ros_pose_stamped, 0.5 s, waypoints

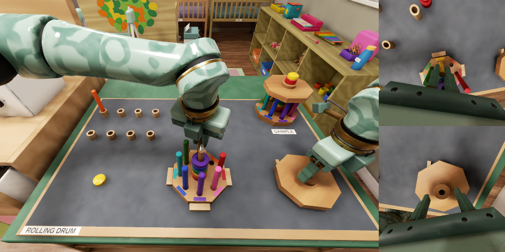R 392 -302 74, 0 1 -100, 41 -91 0, 60. L 458 -29 113, 16 -7 -98, -41 -91 0, 13. Base. Head 0 46. Camera 196 0 440, 69 0 -73, 0 -100 0
right_pose: {position: {x: 0.3917, y: -0.3021, z: 0.0739}, orientation: {x: -0.978, y: -0.207, z: -0.001, w: 0.003}}
right_gripper: {position: 0.0604}
left_pose: {position: {x: 0.4575, y: -0.0286, z: 0.1126}, orientation: {x: 0.974, y: -0.209, z: 0.085, w: 0.019}}
left_gripper: {position: 0.0127}
base: {forward: 0.0000, left: 0.0000, turn_left: 0.000}
head: {pan: 0.000, tilt: 0.811}

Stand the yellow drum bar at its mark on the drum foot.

right_pose: {position: {x: 0.3918, y: -0.3022, z: 0.0738}, orientation: {x: -0.978, y: -0.207, z: -0.001, w: 0.003}}
left_pose: {position: {x: 0.4569, y: -0.0288, z: 0.1111}, orientation: {x: 0.974, y: -0.209, z: 0.082, w: 0.019}}
left_gripper: {position: 0.0269}
base: {forward: -0.0001, left: 0.0000, turn_left: 0.000}
